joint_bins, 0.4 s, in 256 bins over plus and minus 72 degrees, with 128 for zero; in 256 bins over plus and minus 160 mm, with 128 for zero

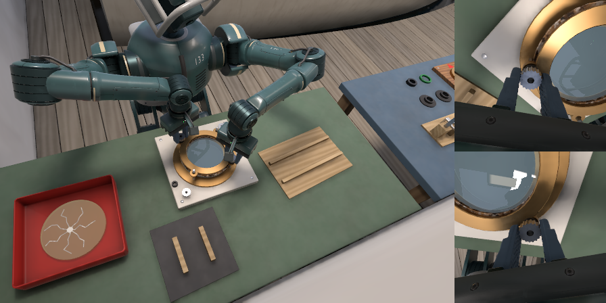R joints 132 27 -107 124 -56 75 64, 299 -63 941, -1 -1 -100, 37 -93 0, 27. L joints 115 25 -100 99 -67 89 16, 426 68 941, -1 1 -100, -82 -57 0, 27. Torso joints 258. Base. Camera 787 -193 1652, -45 30 -84, 39 91 11

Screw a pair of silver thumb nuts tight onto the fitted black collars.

143 122 113 128 139 116 209 39 122 129 136 129 123 133 39 39 129 128 128 128
